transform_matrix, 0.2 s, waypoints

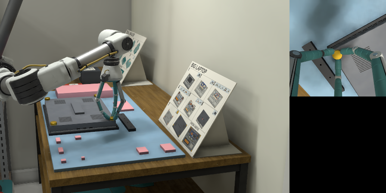R 546 -417 58, 0 0 -100, -51 86 0, 17, tips 0 -15 198, 12 6 199, -13 9 199. Base. Camera 228 -1886 553, 28 92 -27, 96 -29 1
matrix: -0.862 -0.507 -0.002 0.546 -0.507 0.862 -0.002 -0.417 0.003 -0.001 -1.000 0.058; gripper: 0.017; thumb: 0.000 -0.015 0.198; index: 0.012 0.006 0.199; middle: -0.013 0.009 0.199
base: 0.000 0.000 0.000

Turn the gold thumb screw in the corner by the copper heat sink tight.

matrix: -0.940 -0.341 -0.003 0.546 -0.341 0.940 -0.001 -0.417 0.004 0.000 -1.000 0.059; gripper: 0.001; thumb: 0.000 -0.001 0.194; index: -0.009 -0.005 0.190; middle: 0.008 -0.005 0.190
